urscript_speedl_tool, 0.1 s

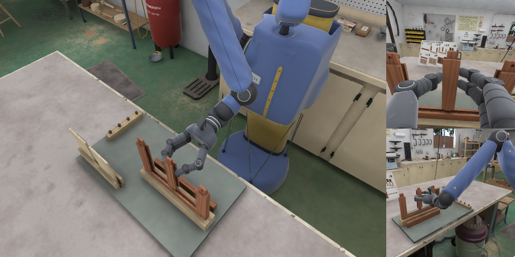R -80 672 411, -64 13 -75, -76 0 65, 30, tips 0 -27 176, 15 25 178, -15 25 178. Base. Camera 890, -2 77 64, 100 3 0

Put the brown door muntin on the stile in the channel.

speedl(in_tool([-0.037, 0.003, 0.009, 0.00, 0.00, 0.00]), a=5)
rq_move(230)
set_thumb([0.000, 0.000, 0.000])
set_index([0.000, 0.000, 0.000])
set_middle([0.000, 0.000, 0.000])
set_base([0.000, 0.000, 0.00])
